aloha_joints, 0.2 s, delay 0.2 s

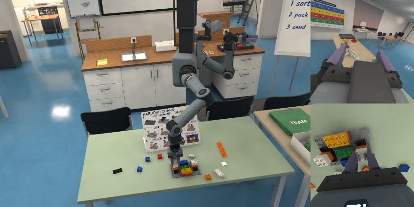R joints 94 54 112 83 65 5 18, 57 -747 827, 0 0 -100, -92 -40 0, 30. L joints 57 2 -18 132 4 -96 13, 518 127 1421, 99 -15 2, -15 -99 3, 94. Torso joints 386. Base. Camera 351 -1975 2014, -27 82 -50, 96 28 -6
[0.994, 0.037, -0.308, 2.300, 0.077, -1.679, 0.227, 1.00, 1.644, 0.947, 1.957, 1.452, 1.132, 0.093, 0.322, 0.32, 0.386, 0.000, 0.000, 0.000]

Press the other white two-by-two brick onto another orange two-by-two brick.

[0.995, 0.034, -0.303, 2.301, 0.078, -1.681, 0.220, 1.00, 1.631, 0.948, 1.986, 1.460, 1.114, 0.084, 0.315, 0.00, 0.385, 0.000, 0.000, 0.000]
